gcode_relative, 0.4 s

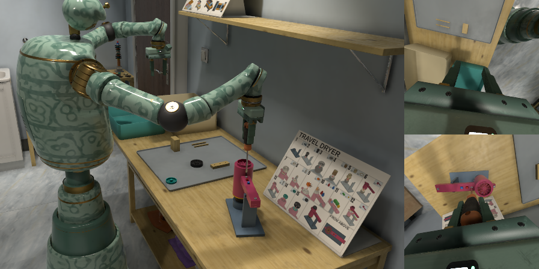R 503 -483 315, 1 0 -100, 19 98 1, 33. L 445 224 391, 0 -1 -100, -100 -1 0, 50. Base. Camera -168 -1437 792, 43 82 -38, 89 -45 3

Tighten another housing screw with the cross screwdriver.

T1 G91 G1 X-0.5 Y-1.0 Z-8.9 A0.1 B-0.1 C4.3 S22.8
